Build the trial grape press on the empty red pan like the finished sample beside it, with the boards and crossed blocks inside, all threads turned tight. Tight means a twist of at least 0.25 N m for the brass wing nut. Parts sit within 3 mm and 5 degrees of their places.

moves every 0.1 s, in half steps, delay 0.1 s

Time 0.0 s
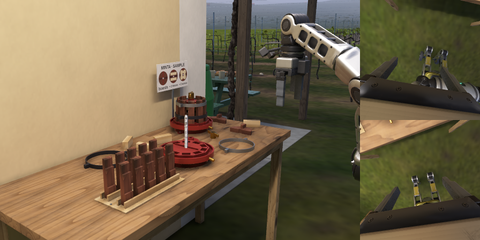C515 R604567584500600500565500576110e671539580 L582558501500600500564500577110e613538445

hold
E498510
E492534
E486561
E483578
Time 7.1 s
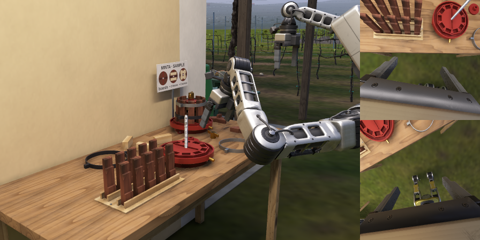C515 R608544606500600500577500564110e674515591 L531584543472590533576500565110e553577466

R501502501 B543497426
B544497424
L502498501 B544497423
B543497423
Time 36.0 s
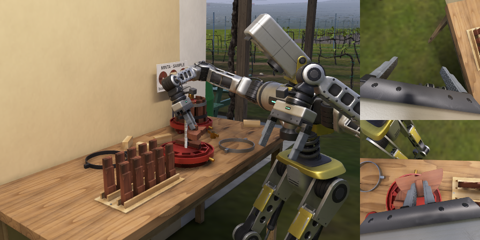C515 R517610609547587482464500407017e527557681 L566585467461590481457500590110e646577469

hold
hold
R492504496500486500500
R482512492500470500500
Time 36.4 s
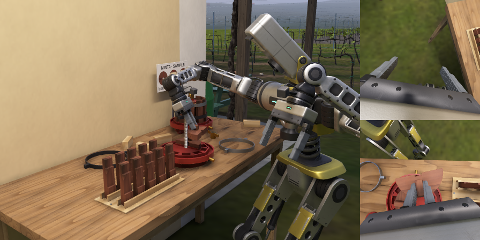C515 R517610609547587483465500406017e528557681 L566584467460590481457500590110e646577469

R472520485500454500500
R462524485500440500500
R454528487500430500500
R450532491500426500500
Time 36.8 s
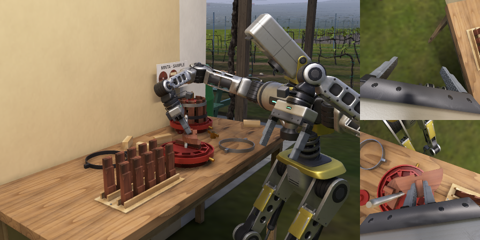C515 R510614606550586502504500400017e521558669 L566584467460590481457500590110e646577469

R454530507500428500500
R460526523500432502500e491508458
R471520537500440502500e498500486
R485516544500446500500e502496506
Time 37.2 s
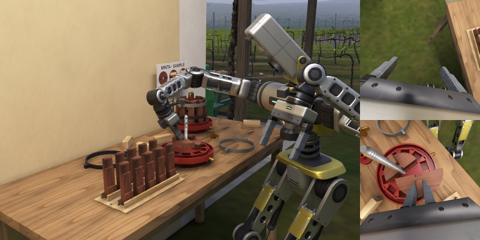C515 R500621609542587527554500416017e517561654 L566584467460590481457500590110e646577469

R497516542500452500500
R503518536500458500500
R507518528500474500500
R512516522
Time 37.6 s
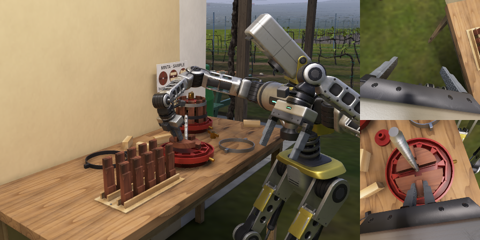C515 R500624618531586540579500438017e517561657 L566584467460590481457500590110e646577469

R510512514500498500500
R506506508
hold
hold
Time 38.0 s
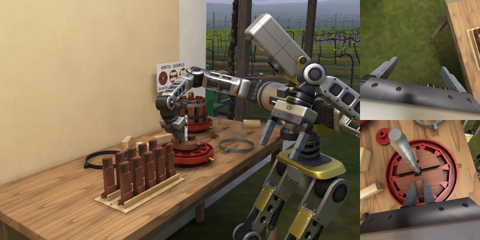C515 R502627620530586540580500440017e518561660 L566585467460590481457500590110e646577469

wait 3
R504506502
R506512506
R504514506
R500514502
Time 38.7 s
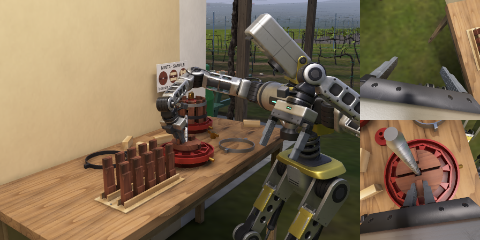C515 R502628621530586540580500440017e518562661 L566584467460590481457500590110e646577469

R500510500
hold
hold
R500502500500498500513
hold
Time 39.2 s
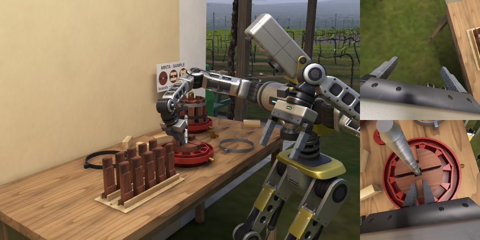C515 R502630621530586540580500440017e518563661 L566584467460590481457500590110e646577469

hold
hold
R500486500
R500464500
